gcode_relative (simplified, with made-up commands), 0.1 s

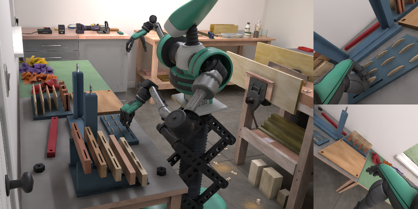R 137 -575 301, 0 0 -100, 100 0 0, 96, tips 15 -12 123, 21 106 124, 4 106 125, -13 107 122, -28 104 102. L 362 -2 58, 0 0 -100, -100 -2 0, 0, tips 15 -41 124, 22 -54 125, 7 -53 125, -10 -40 59, -21 -40 54. Base. Camera 794 1398 737, -36 -86 -36, -93 36 6

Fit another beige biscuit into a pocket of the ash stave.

T2 G91 G1 X7.6 Y19.3 Z8.7 A-0.1 B-0.3 C-0.3 S0.1
